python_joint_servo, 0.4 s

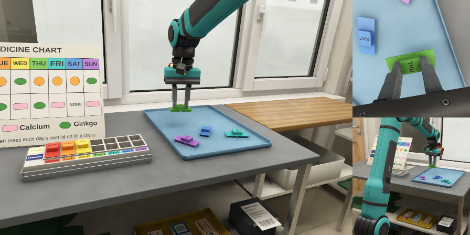R joints 7 17 96 0 66 14, 802 -95 88, 1 -1 -100, 36 93 0, 29. Camera 109 324 331, 81 -48 -34, -49 -87 5
arm.servo_j([0.126, 0.305, 1.677, -0.005, 1.150, 0.240])
arm.gripper.move(0.029)

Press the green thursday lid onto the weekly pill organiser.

arm.servo_j([-0.076, 0.227, 1.784, -0.001, 1.128, 1.291])
arm.gripper.move(0.020)
